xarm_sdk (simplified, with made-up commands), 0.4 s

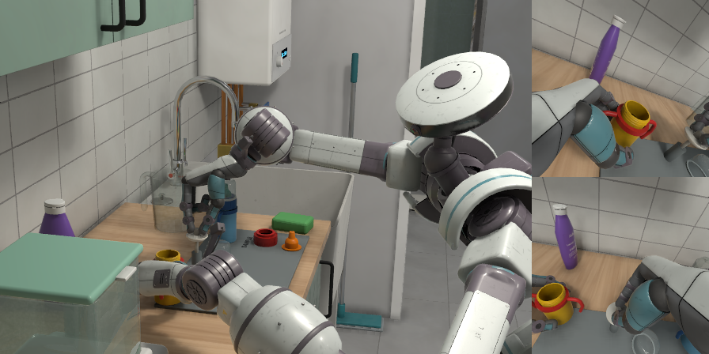R 705 -6 119, 16 34 -93, 90 -44 -1, 0, tips 22 42 153, 24 70 155, 9 54 84. L 762 139 49, -9 -84 -54, -100 10 0, 60, tips 22 -18 153, 30 -98 154, 6 -99 154. Base. Camera 658 1563 712, -6 -95 -29, -100 6 2
right.set_servo_cartesian([705.3, -6.1, 119.2, -179.6, -22.3, 63.8])
right.set_gripper_position(0)
right.move_thumb(21.5, 41.9, 153.0)
right.move_index(24.3, 70.0, 154.9)
right.move_middle(8.7, 53.7, 83.6)
left.set_servo_cartesian([761.9, 138.8, 49.5, 179.5, -57.3, -95.2])
left.set_gripper_position(428)
left.move_thumb(21.6, -18.1, 153.0)
left.move_index(29.8, -98.4, 154.5)
left.move_middle(6.1, -98.6, 154.5)
base.move(0.0, 0.0, 0.0)

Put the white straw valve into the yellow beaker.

right.set_servo_cartesian([705.8, -6.5, 118.0, -179.6, -22.2, 63.8])
right.move_thumb(22.6, 51.4, 150.7)
right.move_index(26.3, 60.0, 152.0)
right.move_middle(8.7, 54.7, 79.6)
left.set_servo_cartesian([762.5, 137.8, 47.8, 178.9, -58.3, -94.7])
left.set_gripper_position(384)
left.move_thumb(21.6, -17.0, 153.0)
left.move_index(29.8, -90.4, 154.5)
left.move_middle(6.1, -90.5, 154.5)
